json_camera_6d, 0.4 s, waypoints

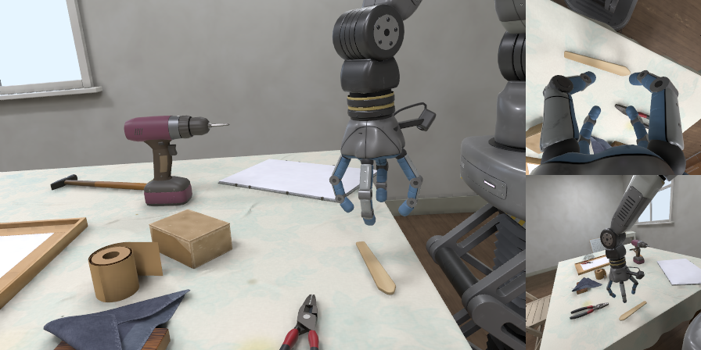R 157 42 594, 12 95 30, -43 32 -85, 64, tips 0 -40 123, 37 0 123, 0 37 123, -37 0 123. Camera 342, -8 -95 -29
{"arm": {"position": [0.157, 0.042, 0.594], "rotation": [0.895, 0.023, -0.445, -0.429, 0.319, -0.845], "gripper": 0.064, "thumb": [0.000, -0.040, 0.123], "index": [0.037, 0.000, 0.123], "middle": [0.000, 0.037, 0.123], "ring": [-0.037, 0.000, 0.123]}}

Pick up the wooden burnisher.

{"arm": {"position": [0.161, 0.048, 0.641], "rotation": [0.821, 0.065, -0.567, -0.555, 0.325, -0.766], "gripper": 0.033, "thumb": [0.000, -0.030, 0.120], "index": [0.026, 0.000, 0.120], "middle": [0.000, 0.026, 0.120], "ring": [-0.026, 0.000, 0.120]}}
